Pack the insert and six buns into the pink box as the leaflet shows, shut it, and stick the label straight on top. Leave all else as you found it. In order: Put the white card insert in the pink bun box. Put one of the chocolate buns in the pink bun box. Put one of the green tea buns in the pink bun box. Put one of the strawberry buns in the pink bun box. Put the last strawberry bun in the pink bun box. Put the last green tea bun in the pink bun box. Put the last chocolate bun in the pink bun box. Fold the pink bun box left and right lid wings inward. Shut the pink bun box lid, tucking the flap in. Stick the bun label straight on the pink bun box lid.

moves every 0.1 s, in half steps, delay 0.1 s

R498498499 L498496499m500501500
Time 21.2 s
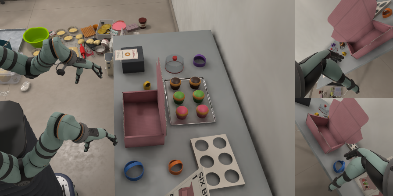C549 R458730388500600500594500533081t513490603i518589604m503590605e390740368 L439723464500600500406500467080t513510603i518411604m503410605e372728488

R501498496t500502501i500499501m500499500 L490498513500502500500t500497501i500502501
R507498492501502498500t500510503i500494502m500497501e510504476 L477500536500504500500t500493502i500505501m500503500
R511500489501504496500t500504501i500495501m500495500e514506460 L463500561500506500500t500499500i500502501m500501500
R511500487502504494500t500504501i500496501e512506459 L452502578500510500500t500490502i500506501m500505500
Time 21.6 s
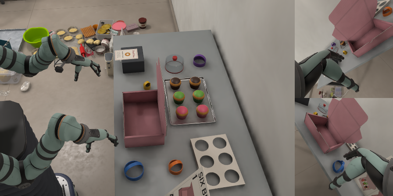C549 R460730386501600500595499532077t513495605i518584606m503587606e392741364 L435723472500600500405500469080t513506605i518415605m503412605e366729494

R511500487502504494500t500503499i500499499m500496499e511504461 L449504587500512500500t500498500i500503500m500503500
R511500489501504496500i500500499m500496500e511502461 L447504591500510500500t500496501i500503501m500502500
R513502490501504496500t500503500i500497499m500495500e511500461 L448504589500510500500t500489501i500507501m500504500
R513502488500504496500t500504500m500495500e510500463 L449504587502510501500t500498499i500503499m500505500
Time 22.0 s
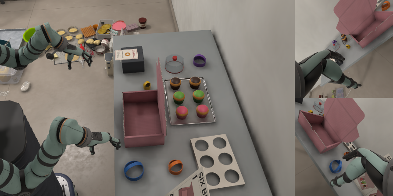C549 R463731384504600501596496529069t513499604i518579607m503582605e394742356 L424724491500600499403500478071t513501605i518418606m503416605e348729505

R512500485501504496500t500505500i500496498m500495500e510500463 L454502579502510501500i500502499m500505500
R512500485501504496500i500510498m500495500e510498463 L462502564500508500500t500503499i500499499m500504500
R508500490t500503500i500503500m500498500e507498472 L476500540t500496500i500502500m500504500
R504500495501500498500t500512500i500493500m500495500e503500488 L490498515t499500500i500501500m500501500
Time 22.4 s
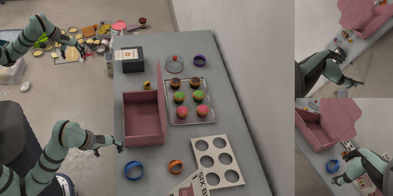C549 R466732382507600501596493527064t513503604i518583606m504576605e396741349 L415725505501600499401501484065t513499605i518422605m504421605e337729509

Rt500501500i500496500m500498500 L497498501502500501500
Rt500499500i500498499 Lt500502500
Rt500499500i500501500m500499500 L499496497
Rt500497500i500498500m500501500
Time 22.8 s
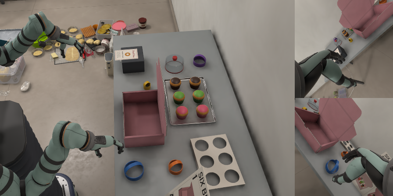C549 R466732382507600502596493527057t513506605i518577605m504574605e396741349 L415726506500600500401500484064t512499605i518422605m504422605e336729509

R496496499i500498500
R494496498m500501500 L497494497
hold
hold
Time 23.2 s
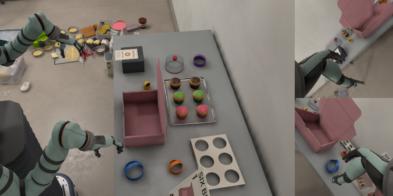C549 R466732382507600502596493527058t513505605i517575605m504575605e396741349 L415725506500600500401500484065t513499605i518422605m504422605e336728509

R498496499 L499496497
hold
hold
B506499498
B517498495
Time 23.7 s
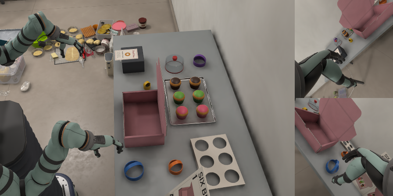C549 R466731382507600502596493527058t513504605i517575605m504575605e397741349 L415725506500600500401500484065t513499605i518422605m504422605e338728509

R505500498 B529496492
B541494488
B550493486
B557493484
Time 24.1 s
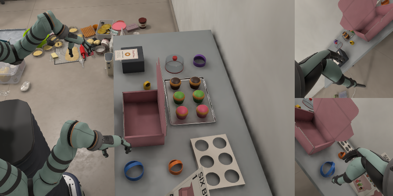C549 R479731381508600502597492524058t513504605i517575605m504575605e412741350 L432725506501600500401501487065t513499605i518422605m504422605e358728513

B560492482
B561491482
B559491483
B554493484
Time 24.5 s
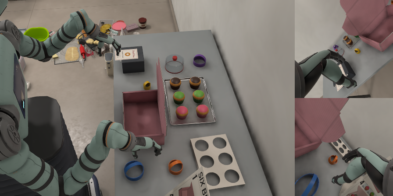C549 R502732379507600501598493519058t513504605i517575605m504575605e429741352 L461725507500600500400500491065t513499605i518422605m504422605e382728516

B547494487
B537495490
B525497493
B513498496
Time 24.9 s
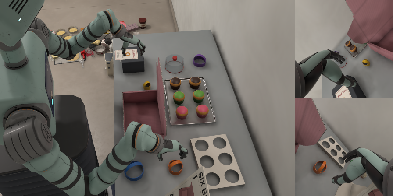C549 R522732377507600501599493515058t513504605i517575605m504575605e447742352 L486725506500600500400500495065t513499605i518422605m504422605e407728518

hold
hold
hold
hold
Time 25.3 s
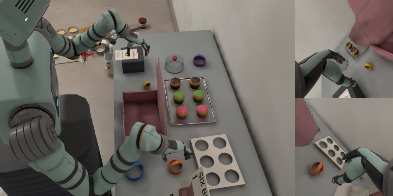C549 R523731376507600501599493515058t513504605i517575605m504575605e450742352 L488725505501600500400501496065t513499605i518422605m504422605e411728519

hold
hold
hold
hold
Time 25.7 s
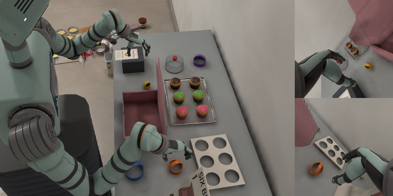C549 R524732376507600501599493515058t513504605i517575605m504575605e451741352 L489725505500600500400500496065t513499605i518422605m504422605e411728518

R524496505e527488474 L480502518500504500500
R556500516t500505500i500497500m500498500e552478467 L468508539500508500500
R574504520t500501500i500498500e557472481 L454514557500510500500
R581508523t500504500i500495500m500495500 L444518571500512500500
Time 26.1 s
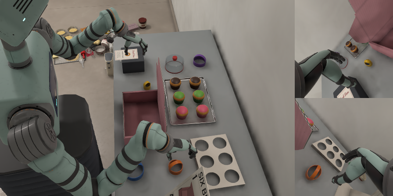C549 R532732378507600501599493515055t513506605i517573605m504574605e459738348 L484727511500600500400500500065t513499605i518422605m504422605e403729519

R580512525t500504500i500495500m500495500 L438518575500512500500e432504497
R578518526m500495500 L436518576502512501500e442504494
R578524526t500504500i500495500m500495500 L436518576502512501500e448500495
R577532528501498498500t500504500i500495500m500495500 L437518574502514501500e454496497
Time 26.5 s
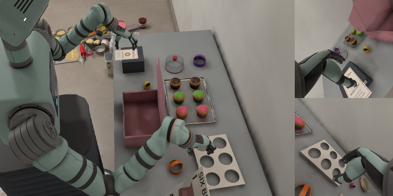C549 R549736384506600500599494515046t513510605i517568605m504569605e471731349 L471731527501600500400501510065t513499605i518422605m504422605e389730517

R573540527i500495500m500495500 L438518575501514503500e461492500
R565546526t500504500i500495500m500495500 L440518571499512502500e469490503
R543552517t500504500i500496500m500496500 L448514561500510500500e475492503
R517552505t500504500 L461510545502508501500e485492505
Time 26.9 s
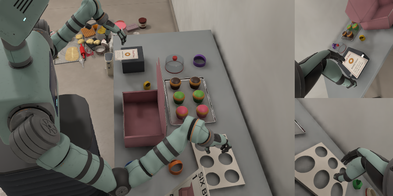C549 R565746391506600500599494515036t513514605i517563605m504563605e478725352 L457736543501600499402501519065t513499605i518422605m504422605e382728517

R504532500i500498500 L478504524
Rt500509498i500494499m500497499 L491496505
Rt500502500i500499500m500499500
Ri500501500
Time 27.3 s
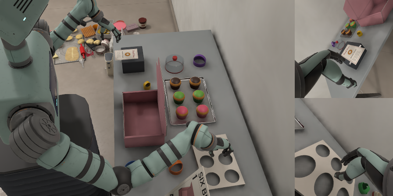C549 R566752391507600501599493515027t513520604i517558605m504560605e477725352 L453737548500600500402500522065t513499605i518422605m504422605e380727518

hold
Rm500501500
L499498497
R499496497 L501498498
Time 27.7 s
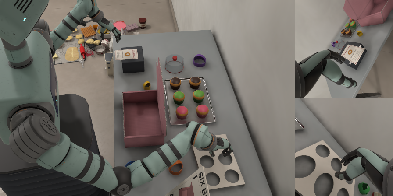C549 R566752391507600501599493515030t513518605i517560605m504561605e477725351 L454737548500600500402500522065t513499605i518422605m504422605e380727518

hold
L499496497
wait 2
R498516499
R499532497503500499500
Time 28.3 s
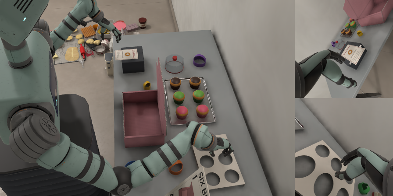C549 R566752391507600501599493515030t513518605i517560605m504561605e477726351 L454737548500600500402500522065t513499605i518422605m504422605e381727518

R499536497 L499496497
R499534497
R497530497
R497522497
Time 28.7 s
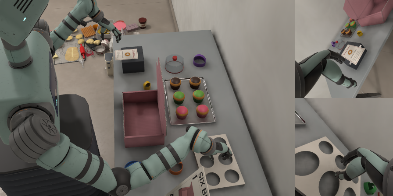C549 R566761391507600502599493515030t513518605i517560605m504561605e476727351 L454737548500600500402500522065t513499605i518422605m504422605e381727518

R498512499
hold
hold
Rt500504500i500497500m500498500
